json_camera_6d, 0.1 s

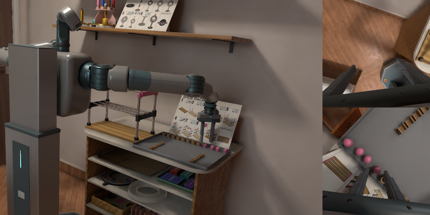R 269 196 1755, -8 97 22, -99 -5 -13, 46. L -730 -166 2012, -9 97 22, 99 11 -11, 128. Base. Camera 602, 8 -97 -22
{"right": {"position": [0.269, 0.196, 1.755], "rotation": [0.118, 0.226, -0.967, -0.990, -0.053, -0.133], "gripper": 0.046}, "left": {"position": [-0.730, -0.166, 2.012], "rotation": [0.128, -0.206, 0.970, 0.988, 0.112, -0.107], "gripper": 0.128}, "base": [0.000, 0.000, 0.000]}

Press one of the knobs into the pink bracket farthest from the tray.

{"right": {"position": [0.268, 0.204, 1.756], "rotation": [0.118, 0.226, -0.967, -0.990, -0.053, -0.133], "gripper": 0.034}, "left": {"position": [-0.729, -0.166, 2.012], "rotation": [0.128, -0.205, 0.970, 0.988, 0.111, -0.107], "gripper": 0.128}, "base": [0.000, 0.000, 0.000]}
